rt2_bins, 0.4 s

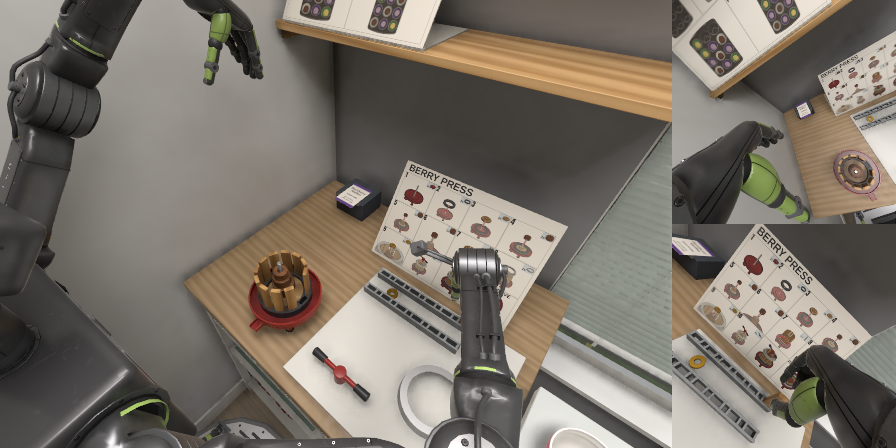R 611 -374 1031, 0 0 -100, 100 6 0, 14, tips 15 26 124, 15 68 125, 7 44 74, -10 40 66, -21 40 59. L 500 92 1440, -22 -3 -97, -97 -9 22, 96, tips 15 12 123, 21 -106 124, 4 -106 125, -13 -107 122, -28 -104 102. Base. Camera 107 -417 1651, 58 43 -69, 58 -81 -2

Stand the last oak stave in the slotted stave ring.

0 143 103 107 128 130 98 217 128 128 128 128 128 128 128 128 128 128 128 128 128 128 128 128 128 128 128 128 128 0 128 128 128 128 128 128 128 128 128 128 128 128 128 128 128 128 128 128
